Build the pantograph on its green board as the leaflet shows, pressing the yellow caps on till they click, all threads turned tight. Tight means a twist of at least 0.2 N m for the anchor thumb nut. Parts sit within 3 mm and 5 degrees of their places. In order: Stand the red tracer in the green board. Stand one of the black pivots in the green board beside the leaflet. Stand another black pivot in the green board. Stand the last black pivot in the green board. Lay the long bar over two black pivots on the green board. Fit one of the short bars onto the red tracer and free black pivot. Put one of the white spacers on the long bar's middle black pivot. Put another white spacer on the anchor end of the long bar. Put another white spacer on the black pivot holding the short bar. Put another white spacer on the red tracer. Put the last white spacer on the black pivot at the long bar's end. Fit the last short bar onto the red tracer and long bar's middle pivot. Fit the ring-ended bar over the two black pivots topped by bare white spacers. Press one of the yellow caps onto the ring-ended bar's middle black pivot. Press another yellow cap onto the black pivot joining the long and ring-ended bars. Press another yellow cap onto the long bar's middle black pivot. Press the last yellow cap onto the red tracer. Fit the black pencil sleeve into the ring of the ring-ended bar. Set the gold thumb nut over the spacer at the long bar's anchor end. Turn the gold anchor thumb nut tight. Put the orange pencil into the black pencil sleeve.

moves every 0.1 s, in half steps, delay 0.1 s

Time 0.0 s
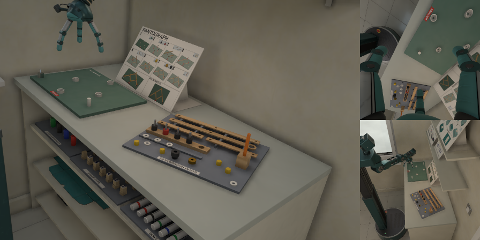C525 R416588578500600500569500572148t500416653i573542653m427542653e429519526

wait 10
R506498502500506500500
R515496504500514500500t500503500i498499500m502499500
R525498506499524502500t500508500i493496500m507496500
R534502508499530502500t500512500i490494500m510494500
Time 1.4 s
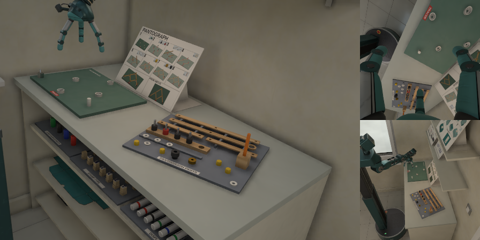C525 R417588578500600500573500569148t500417653i572542653m428542653e430521525

R537504508498534499500t500510500i491495500m509495500
R538506506498536499500t500508500i491495500m509495500
R538506506500536500500t500505500i491495500m509495500
R539506504500536500500t500505500i491495500m509495500
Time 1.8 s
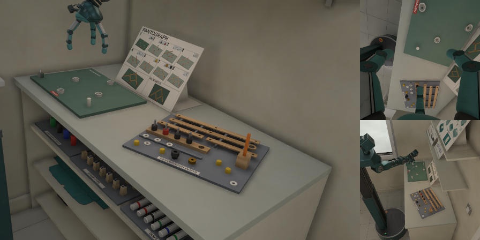C525 R425588580500600499587501549124t500430653i561535653m439535653e436525524

R539506502500536500500t500506500i491495500m509495500
R543504500500536500500t500507500i491495500m509495500
R544504495498536499500t500508500i490494500m510494500
R543504492498536499500t500508500i490494500m510494500
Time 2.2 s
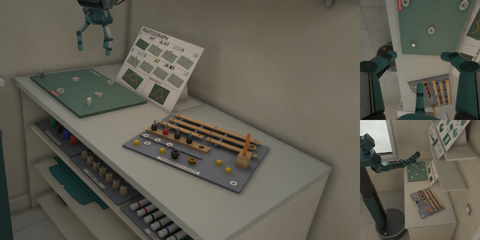C525 R433590580499600498597501523101t500437653i550529653m450529653e442533520

R546504489500536500500t500508500i490494500m510494500
R546502485500536500500t500508500i490494500m510494500
R550500480501536498500t500508500i489494500m511494500
R552500474501536498500t500510500i489494500m511494500
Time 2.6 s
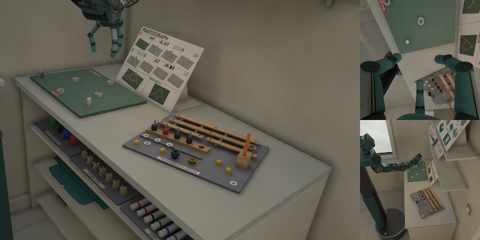C525 R445590578499600498600501492073t500449653i536521653m464521653e448544513

R553500470500534500500t500512500i489494500m511494500
R554498465500534500500t500512500i489493500m511493500
R556498462501536498500t500513499i488493499m512493499
R558498459501536498500t500513499i494497499m506497499
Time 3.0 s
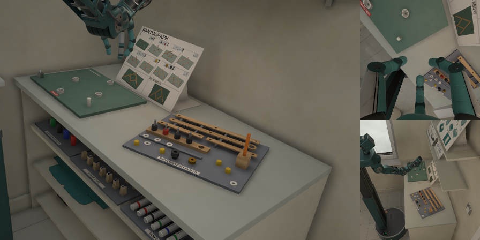C525 R456590571499600499594500466043t500463653i523513653m477513653e453553504

R562496454500536500500t500513500i495497500m505497500
R564496451500536500500t500512500
R567498448501536498500t500502499i494496498m506496498
R569502442500536497500t500512494i482489490m518489490
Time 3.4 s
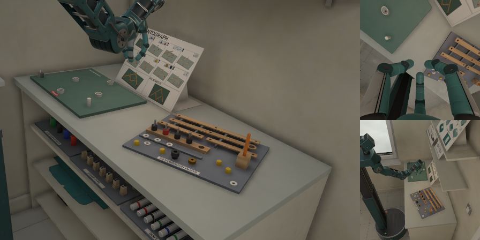C525 R468589562499600500583501444025t500477653i517510653m483510653e457558498

R574504435498534499500t500502500i498499499m502499499
R577508430500532500500t500510497i492495495m508495495
R577514428500528500500t500513494i486492490m514492490
R574522425498524499500t500497502i506503503m494503503
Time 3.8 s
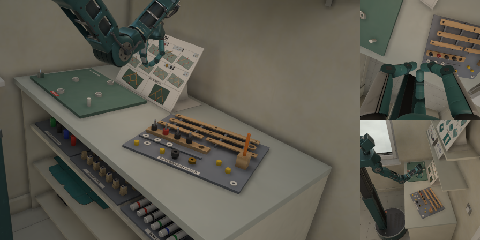C525 R484590548500600501566501425007t500484650i508505649m492505649e462564487

R568528429498520499500i510506505m490506505
R558534436498514499500
R542534454498508499500
R526528472i502501501m498501501
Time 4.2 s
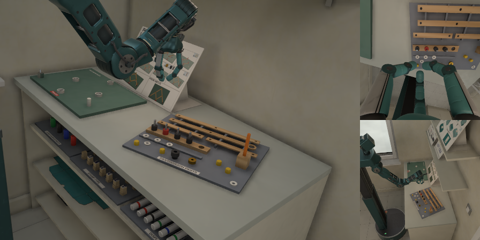C525 R499596533500600500553500415017t500482652i514508651m486508651e466568477

R512516487500502500500
hold
hold
hold
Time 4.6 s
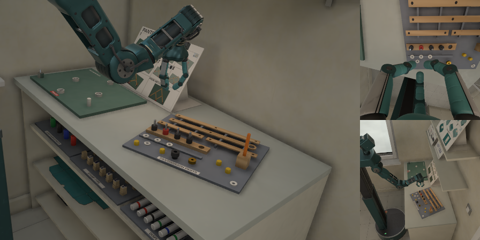C525 R503600529500600500551500414020t500481652i516509652m484509652e466569474

hold
R500500500
R500508500e500508500
R500522500e500522500
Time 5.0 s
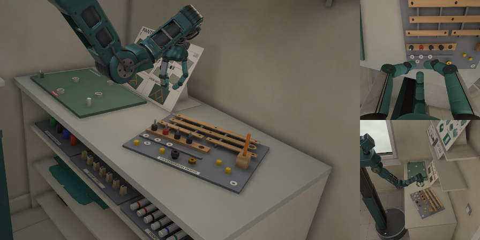C525 R503601529500600500552500414021t500481652i516509652m484509652e466570474

R498534499e500536500
R500546500e498542499
R500552500e497544498
R500546500e498542499
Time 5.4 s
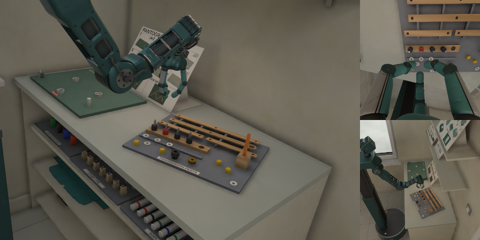C525 R503609529500600500552500414021t500481652i516509652m484509652e466576474

R500544500e500542500
R500540500e500542500
R500542500e500542500
R500542500e500542500
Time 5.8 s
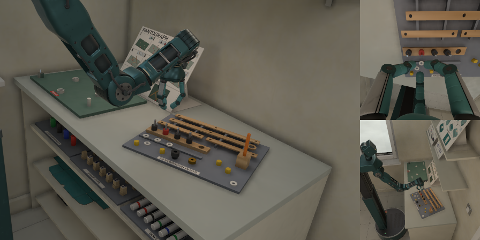C525 R503620529500600500552500414021t500481652i516509652m484509652e466588473

R500540500e502540501
R500538500e502540501
R500536500e502540501
R500526500e503538502
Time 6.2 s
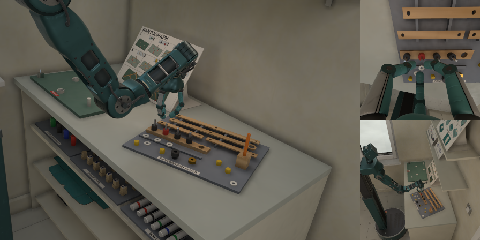C525 R503627529500600500552500414021t500481652i516509652m484509652e466594474

R500512500
hold
hold
hold
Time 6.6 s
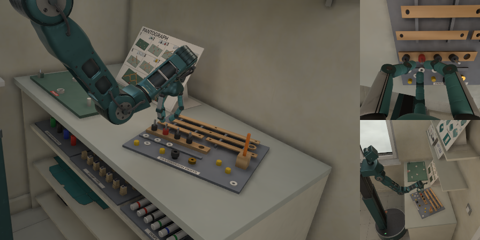C525 R503630529500600500552500414021t500481652i516509652m484509652e466599474

hold
R501506498500506500500
R504512498500510500500
R505514496500514500500
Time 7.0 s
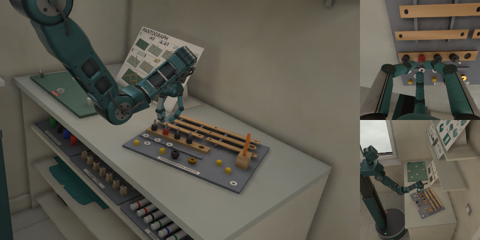C525 R503631529500600500549500413021t500481652i516509652m484509652e466599474

R505514496500514500500
R504518498500512500500
R503522500
R500522500500502500500
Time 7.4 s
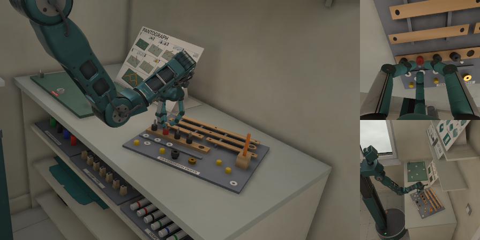C525 R504635528500600500541500409021t500481652i516509652m484509652e465601472

R500520500
R500514500
hold
hold
